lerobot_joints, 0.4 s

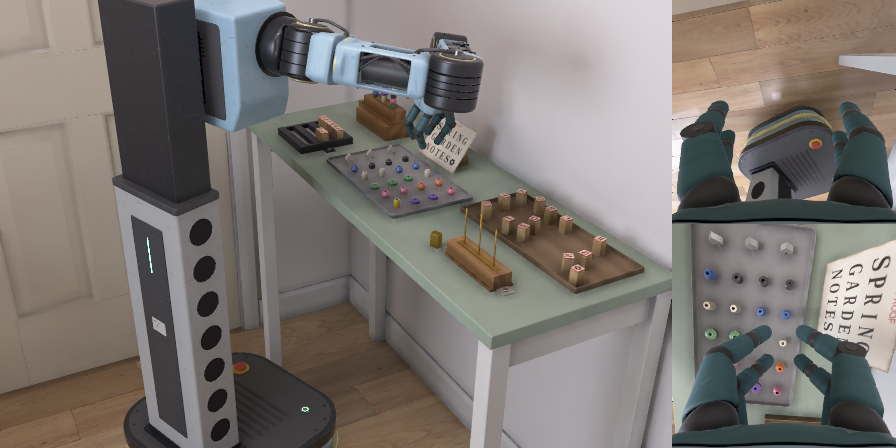R joints 75 77 -84 121 92 -70 56, 415 -249 918, 8 28 -96, 97 -25 1, 24, tips 19 -20 131, 19 20 131, -19 19 131, -19 -20 131. L joints 15 48 -102 63 -155 15 45, 145 377 465, 0 0 -100, 87 -49 0, 112, tips 19 66 131, 19 -66 131, -19 -66 131, -19 66 131. Torso joints 694. Base. Camera -977 -1303 1626, 64 61 -47, 69 -73 -1
{"right_j1.pos": 75.3, "right_j2.pos": 77.3, "right_j3.pos": -84.1, "right_j4.pos": 120.5, "right_j5.pos": 91.7, "right_j6.pos": -69.8, "right_j7.pos": 55.9, "right_grip.pos": 22, "right_thumb_x.pos": 18.6, "right_thumb_y.pos": -20.3, "right_thumb_z.pos": 131.3, "right_index_x.pos": 18.6, "right_index_y.pos": 20.2, "right_index_z.pos": 131.2, "right_middle_x.pos": -18.6, "right_middle_y.pos": 19.4, "right_middle_z.pos": 130.6, "right_ring_x.pos": -18.6, "right_ring_y.pos": -19.9, "right_ring_z.pos": 131.3, "left_j1.pos": 15.3, "left_j2.pos": 48.5, "left_j3.pos": -102.1, "left_j4.pos": 63.1, "left_j5.pos": -155.2, "left_j6.pos": 14.5, "left_j7.pos": 44.5, "left_grip.pos": 100, "left_thumb_x.pos": 18.5, "left_thumb_y.pos": 66.1, "left_thumb_z.pos": 131.0, "left_index_x.pos": 18.6, "left_index_y.pos": -66.1, "left_index_z.pos": 131.0, "left_middle_x.pos": -18.6, "left_middle_y.pos": -66.1, "left_middle_z.pos": 131.0, "left_ring_x.pos": -18.6, "left_ring_y.pos": 66.1, "left_ring_z.pos": 131.0, "t1.pos": 693.9, "forward.pos": 0.0, "left.pos": 0.0, "turn_left.pos": 0.0}

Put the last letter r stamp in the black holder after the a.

{"right_j1.pos": 73.0, "right_j2.pos": 91.0, "right_j3.pos": -82.1, "right_j4.pos": 111.4, "right_j5.pos": 96.7, "right_j6.pos": -75.1, "right_j7.pos": 30.6, "right_grip.pos": 22, "right_thumb_x.pos": 18.6, "right_thumb_y.pos": -20.5, "right_thumb_z.pos": 131.3, "right_index_x.pos": 18.6, "right_index_y.pos": 20.3, "right_index_z.pos": 131.2, "right_middle_x.pos": -18.6, "right_middle_y.pos": 19.7, "right_middle_z.pos": 130.7, "right_ring_x.pos": -18.6, "right_ring_y.pos": -20.3, "right_ring_z.pos": 131.4, "left_j1.pos": 15.4, "left_j2.pos": 48.5, "left_j3.pos": -102.2, "left_j4.pos": 63.1, "left_j5.pos": -155.1, "left_j6.pos": 14.6, "left_j7.pos": 44.5, "left_grip.pos": 100, "left_thumb_x.pos": 18.5, "left_thumb_y.pos": 66.1, "left_thumb_z.pos": 131.0, "left_index_x.pos": 18.6, "left_index_y.pos": -66.1, "left_index_z.pos": 131.0, "left_middle_x.pos": -18.6, "left_middle_y.pos": -66.1, "left_middle_z.pos": 131.0, "left_ring_x.pos": -18.6, "left_ring_y.pos": 66.1, "left_ring_z.pos": 131.0, "t1.pos": 693.9, "forward.pos": 0.0, "left.pos": -0.1, "turn_left.pos": 0.0}
